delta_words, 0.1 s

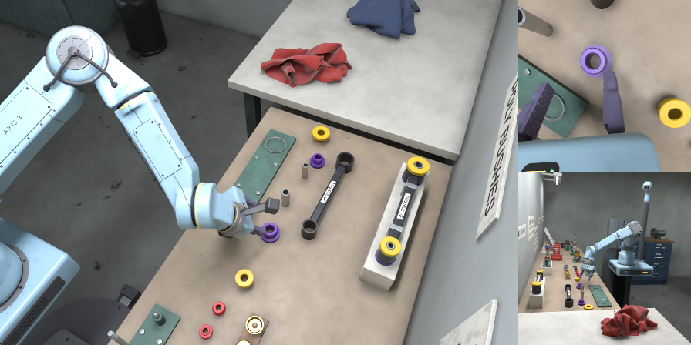R -27 774 415, 55 82 17, 28 1 -96, 61. Camera 843, -3 80 59, 100 4 0

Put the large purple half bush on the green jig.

R right 1 tipaway 1 tipright 5 close 13
